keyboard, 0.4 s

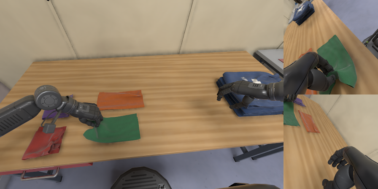R 362 417 303, -13 98 13, -71 -18 68, 41, tips 14 19 124, 21 75 125, 4 75 126, -13 76 122, -28 78 109. L -219 516 246, -9 100 -2, -98 -9 -17, 0, tips 16 -45 122, 20 -58 126, 4 -54 124, -13 -51 121, -27 -52 109. Base. Head -6 49. Camera 1389, 0 77 64, 100 0 0

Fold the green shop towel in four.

R> x1 L> d30 r18 w3 k1 j5
